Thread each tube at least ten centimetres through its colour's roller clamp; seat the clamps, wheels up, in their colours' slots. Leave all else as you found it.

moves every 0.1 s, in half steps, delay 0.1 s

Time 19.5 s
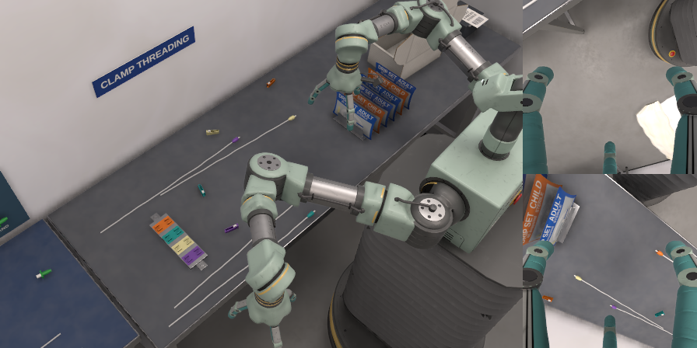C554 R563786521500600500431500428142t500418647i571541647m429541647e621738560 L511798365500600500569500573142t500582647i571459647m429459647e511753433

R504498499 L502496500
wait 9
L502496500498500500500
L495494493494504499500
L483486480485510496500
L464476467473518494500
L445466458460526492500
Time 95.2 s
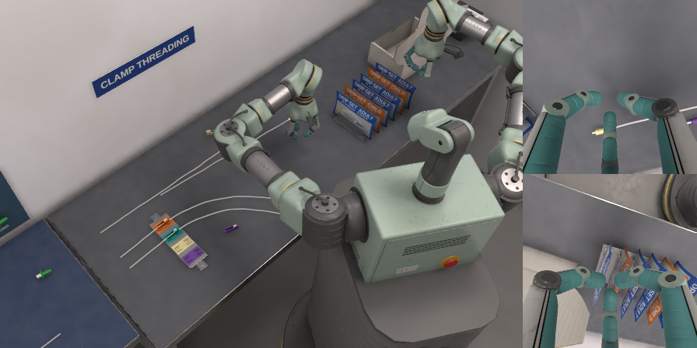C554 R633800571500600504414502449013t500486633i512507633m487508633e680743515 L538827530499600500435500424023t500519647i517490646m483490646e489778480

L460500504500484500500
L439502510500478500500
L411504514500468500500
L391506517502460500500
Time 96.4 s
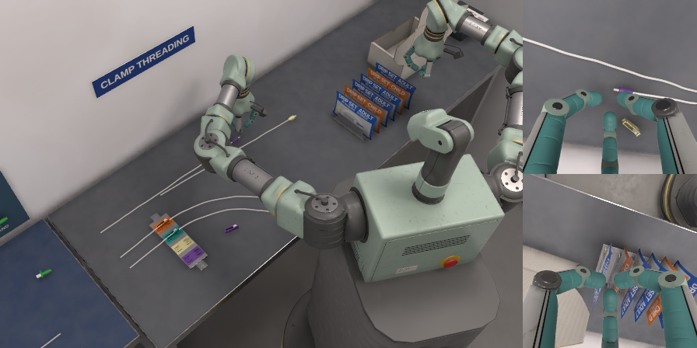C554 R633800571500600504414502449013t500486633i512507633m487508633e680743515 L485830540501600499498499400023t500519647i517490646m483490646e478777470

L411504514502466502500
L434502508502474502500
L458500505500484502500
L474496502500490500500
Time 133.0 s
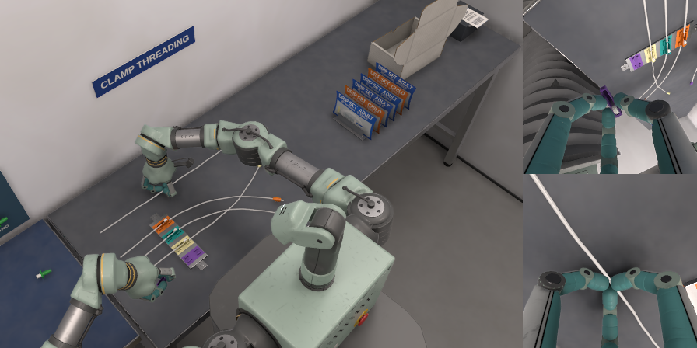C554 R435844486500600500469500405003t500491631i508504631m492505631e503771472 L449802392538585536431500573010t500514647i509493645m490492646e406775309

hold
hold
R504484499t500503499
R506470499498500500500
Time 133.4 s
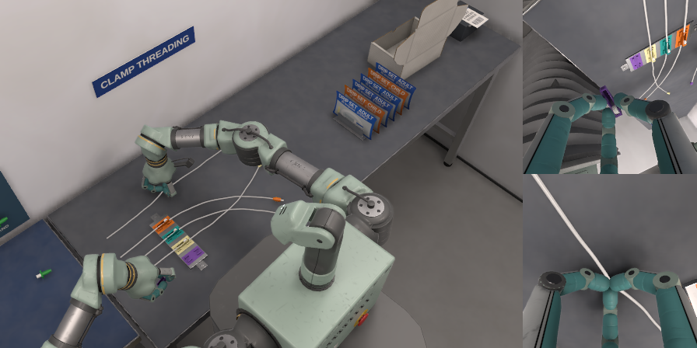C554 R435845486500600500469500405002t500491631i508504631m493505631e503771472 L449802392538585536431500573010t500514647i509493645m490492646e406775309

R508450497496500503500
R511436494493500507500
R513422490491500509500
R516410487488500514500m503497498
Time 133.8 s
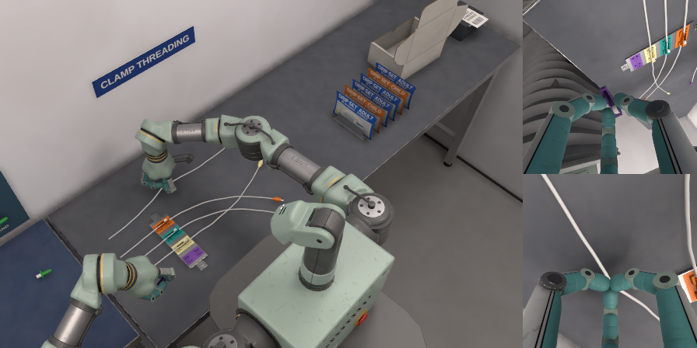C554 R435836486498600498469498405002t500491632i508504631m493505631e507766477 L449802392538585536431500573010t500514647i509493645m490492646e406775309

R518400485486500514500t500502499i497498498 Li500502500m501504499
R522396482484500517500
R528398473482502517500i497499499
R539406464482502517500m502498499 Li499503499m501502499
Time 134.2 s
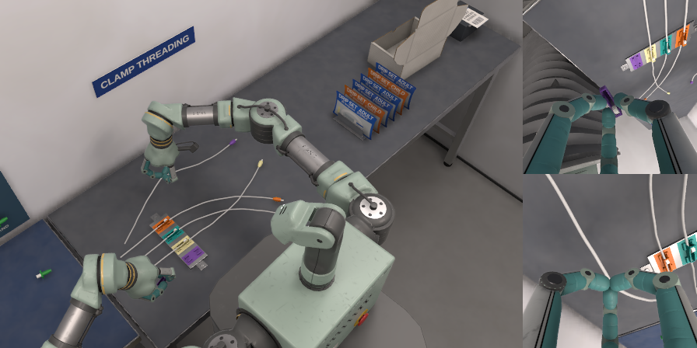C554 R438820483489599490469487406002t500491632i508504632m493505632e516758485 L449802392538585536431500573010t500514647i510492646m490493646e406775309

R551424452484502515500i498499499
R559444440486502512500
R566468431489502510500t500501499i499500499m502499499
R570484428491502507500t500501500i499500500m501499500
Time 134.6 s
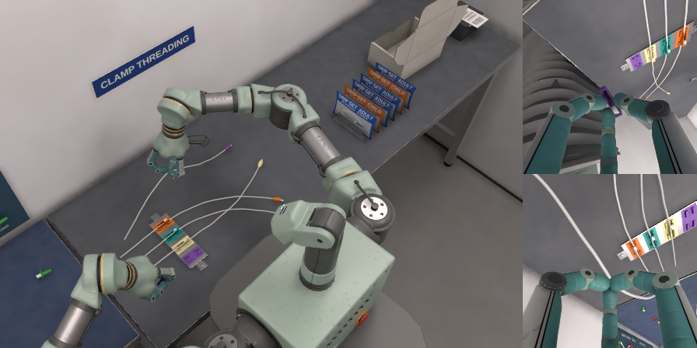C554 R446807474480596482469476408002t500491632i508504632m492505632e529756492 L450802392538585536431500573010t500514647i510492646m491492646e406775309

R571494426491500505500
R569496426491500505500
R569498426491502505500i499500500
R570498428493502507500
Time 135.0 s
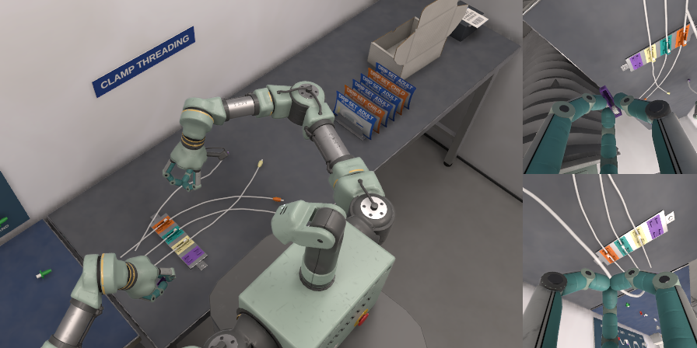C554 R457806461476594478470471409002t500491632i508504633m492505633e539759496 L449802392538585536431500573010t500514647i510492646m491492645e406775309

R568500431493502505500
R562498434493500505500
R552498443492500503500
R544498455494500503500
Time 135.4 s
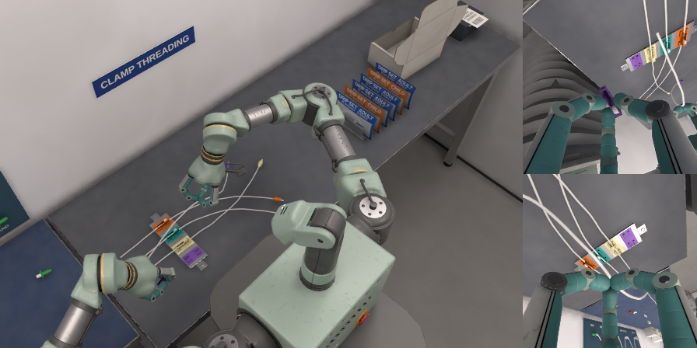C554 R468806449472592474470466411002t500492632i508504633m492504633e546763498 L450802392538585536431500573010t500514647i510492646m491492645e406775309

R533498466496500503500
R523498476
R514498486498500500500
hold
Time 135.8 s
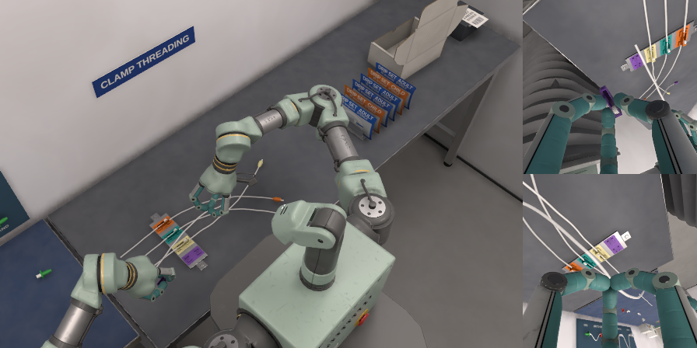C554 R473806444470592473470464412002t500492632i508504633m492504633e548764498 L450802392538585536431500573010t500514647i510492646m491492645e406775309

hold
hold
hold
hold
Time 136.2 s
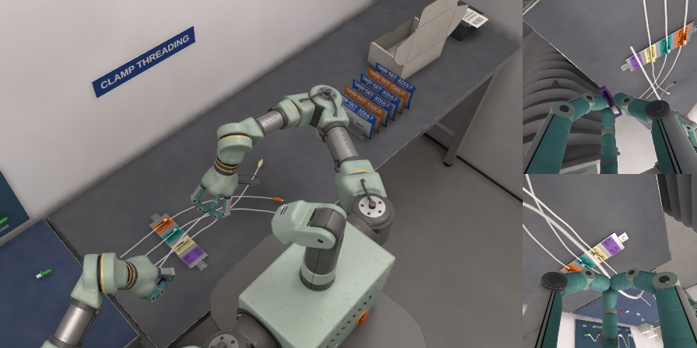C554 R474806443471591472470463412002t500492632i508504633m492504633e548764498 L449802392538585536431500573010t500514647i510492646m491492645e406775309

Lm500504499
hold
hold
Lm501502499
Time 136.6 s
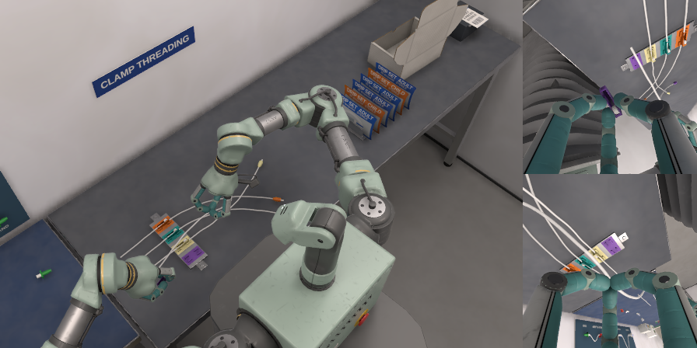C554 R474806443471591472470463412002t500492632i508504633m492504633e548764498 L450802392538585536431500573010t500514647i510492645m490493645e406775309

hold
hold
hold
L496508501500498500500
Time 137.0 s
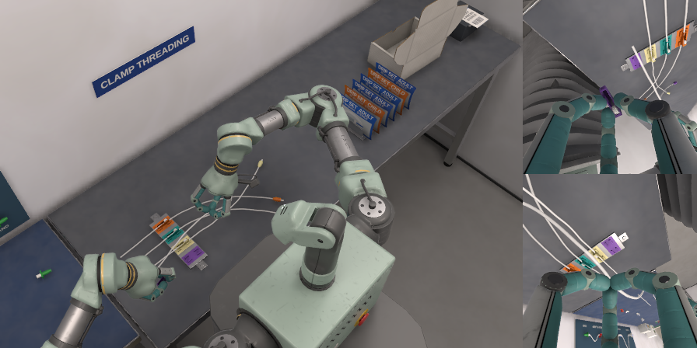C554 R474806443471591472470463412002t500492632i508504633m492504633e548764498 L450802392538585536431500573010t500514647i510492645m491492645e406775309

L486518500502496500500
L474536500504494501500
L462550500504492501500
L452564501505492503500
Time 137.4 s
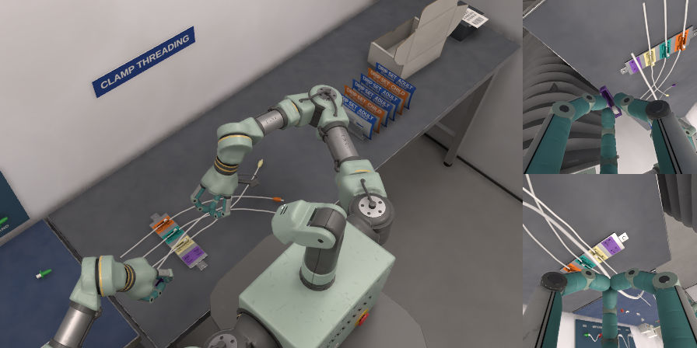C554 R474806443471591472470463412002t500492632i508504633m492504633e548764498 L447805393537585537430499571010t500514647i510492645m491492645e407776307

L446572502507490503500
L443578501507488505500
L446576502507488503500
L459560508507490503500
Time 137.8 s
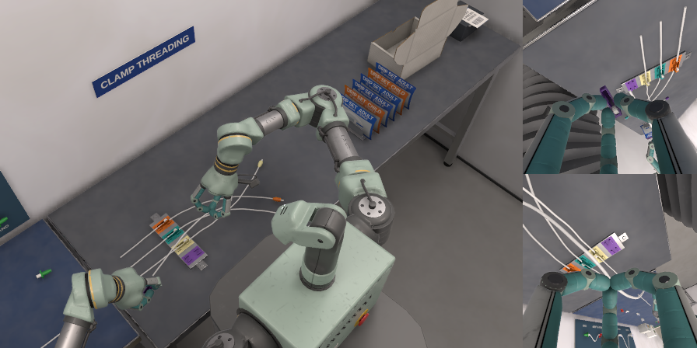C554 R474806443471591472470463412002t500492632i508504633m492504633e548764498 L438817393534584542426496567010t500514647i510492645m491492645e410780300

L476540518507492503500
L497514523m500504500
L512496522
L514488514
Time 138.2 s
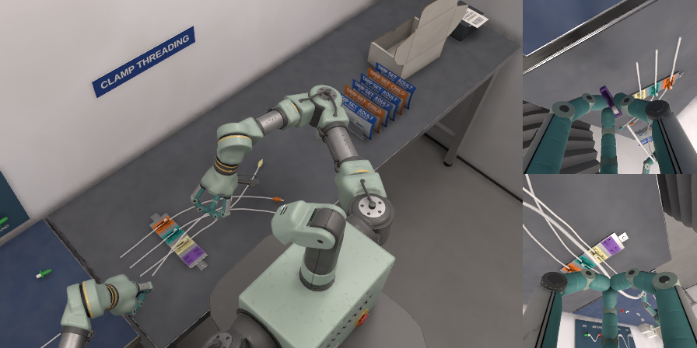C554 R474806443471591472470464412002t500492632i508504633m492504633e548764498 L432826396530583547423492563010t500514647i510492645m491492645e411784298

Lm501503499
L504496501
hold
hold
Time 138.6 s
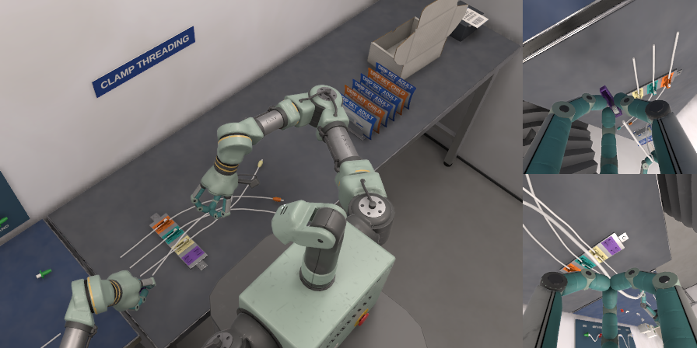C554 R474806443471591472470463412002t500492632i508504633m492504633e548764498 L434825398530583547423492563010t500514647i509492645m490492646e411785300

hold
L509492503
L513488504
L515482508502500500500
L516480510
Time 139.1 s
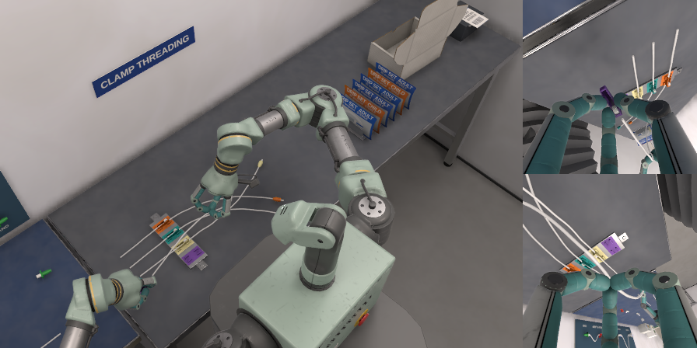C554 R474806443471591472470463412002t500492632i508504633m492504633e548764498 L435824398530583547423492563010t500514647i509492645m491492646e410785301

L514478510
L514476512
L514476514
L519476517498500502500
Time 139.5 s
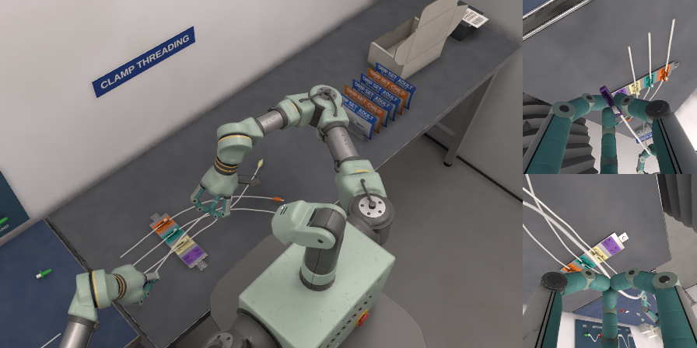C554 R474806443471591472470463412002t500492632i508504633m492504633e548764498 L437820400530583548423492563010t500514647i509492645m491492646e410784303

L521474521
L524474523496500503500
L526474524
L526474524
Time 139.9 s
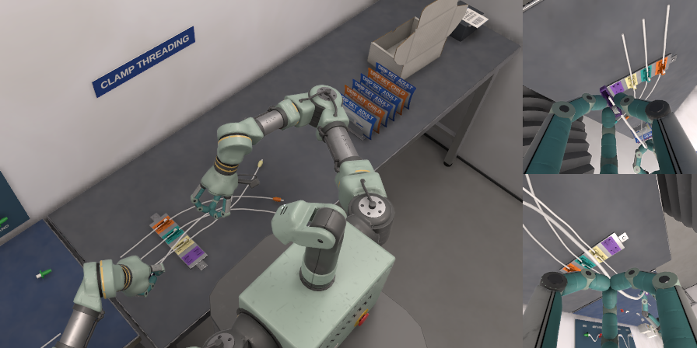C554 R474806443471591472470463412002t500492632i508504633m492504633e548764498 L440816404529584547423492563010t500514647i509492645m491492646e408784309

L524476525
L523478521
L516484514
hold
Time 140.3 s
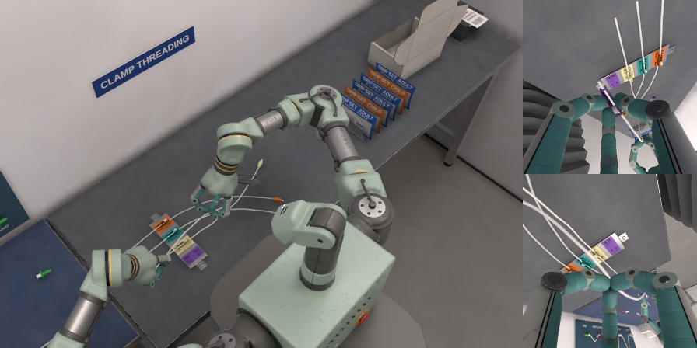C554 R474806443471591472470463412002t500492632i508504633m492504633e548764498 L444813408529584546423492563010t500514647i509492645m491492646e406783316

hold
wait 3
L500498498
hold
hold
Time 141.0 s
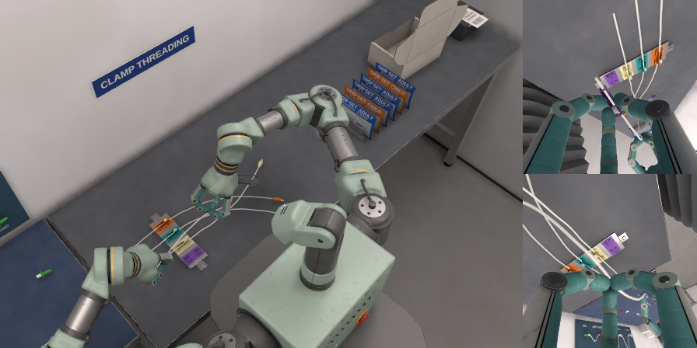C554 R474806443471591472470463412002t500492632i508504633m492504633e548764498 L444812408529584546423492563010t500514647i509492645m491492646e406783318

hold
R502502500 L505500503502500500500
R502506500 L509502507502498500500
R502516500502500500500 L516508514
R504524499 L521514521502496500500
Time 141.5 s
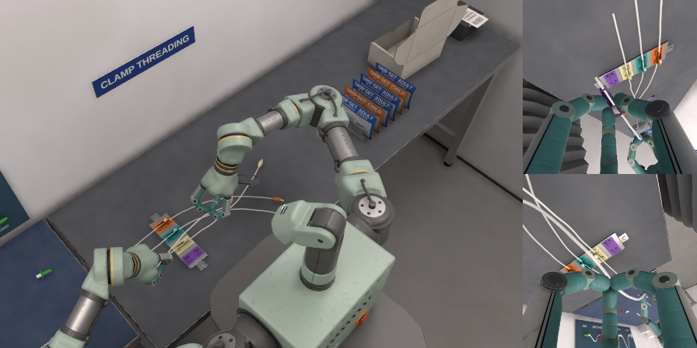C554 R474807443471591472470463412002t500492632i508504633m492504633e548764498 L445813409529583547423492563010t500514647i509492645m491492646e406784318

R504532499502500498500 L529520530
R504538499504500497500 L534526535502498498500
R502544500 L538530539500498500500
R502550500504500497500 L539536540498498500500
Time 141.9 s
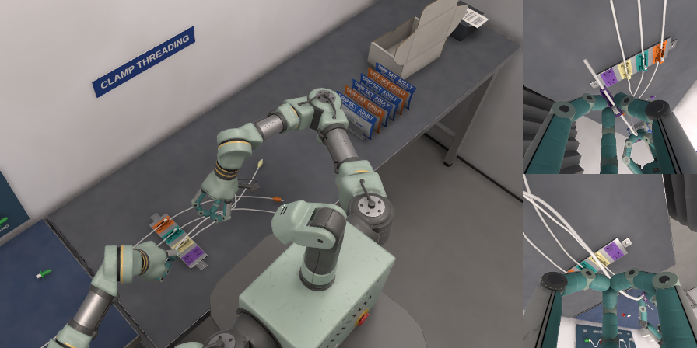C554 R474813443472592473470465411002t500492632i508504633m492504633e548768498 L450817414529583548421492561010t500514647i509492645m491492646e407789325

R504554501503500495500 L539536542493500505500
R504556501505500495500e493520497 L539536544487504508500
R504558501 L537534545482510515500
R502558500506500497500 L537532543476516518500
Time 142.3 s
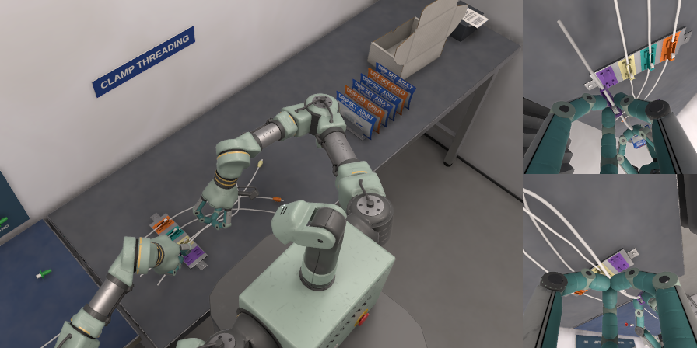C554 R474823443474594476469468410002t500492632i508504633m492504633e547772497 L456824422527586544422493562010t500514647i509493645m490492646e408791339

R502556500504500497500 L532528537473516520500
R502552500503500495500 L527526532469514521500
R504550499503502495500 L518526524471508521500
R504544499 L513526516473506518500
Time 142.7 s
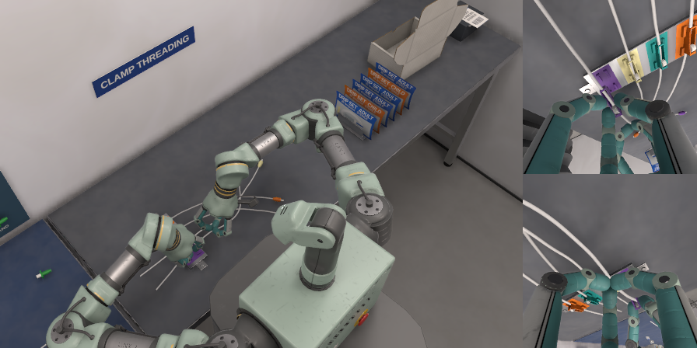C554 R474832444476594477469470410002t500492632i508504633m492504633e546776497 L461829427521593529428494569010t500514647i509493645m490492646e410788354

R502538500504500497500 L508524511476504516500
R502532500 L505520507480502511500
R502524498504500497500 L503512506485502508500
R502516498 L502508502489500506500
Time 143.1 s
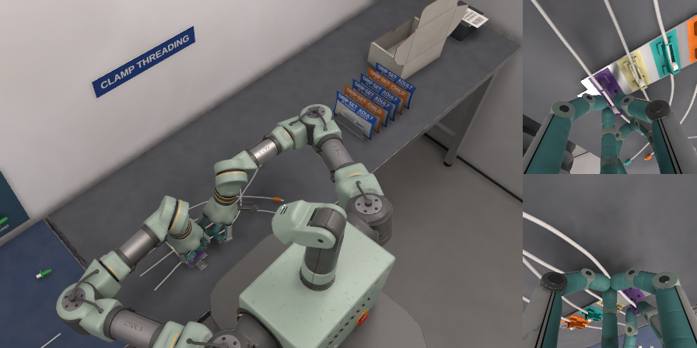C554 R475839444478595479468473409002t500492632i508504633m492504633e546780496 L462834430512598513431498572010t500514647i509493645m490492646e413783367

hold
hold
hold
hold
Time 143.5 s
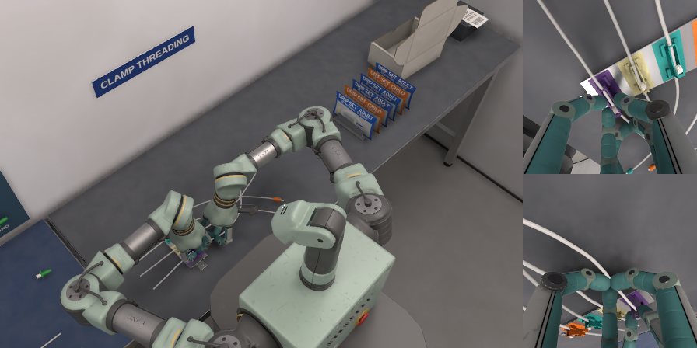C554 R475842444479596480467474409002t500492632i508504633m492504633e545781495 L462835430509599508431500572010t500514647i509493645m490492646e414781370

hold
L500498500
R500498498
hold
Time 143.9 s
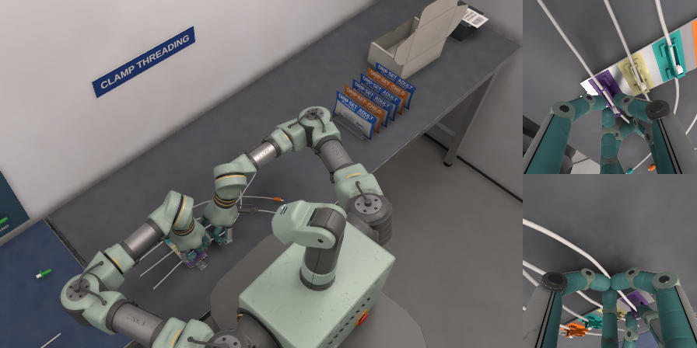C554 R475842444479596480467474409002t500492632i508504633m492504633e545781495 L462835430509599508431500572010t500514647i509493645m490492646e414782370

hold
hold
hold
hold
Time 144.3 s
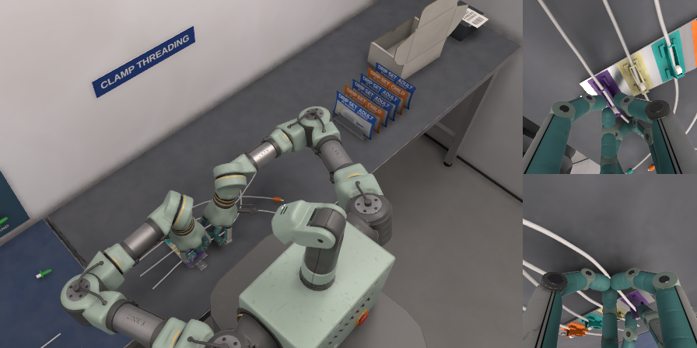C554 R475842444479596480467474409002t500492632i508504633m492504633e545781495 L462835430509599508431500572010t500514647i509493645m490492646e414782370

hold
hold
hold
hold
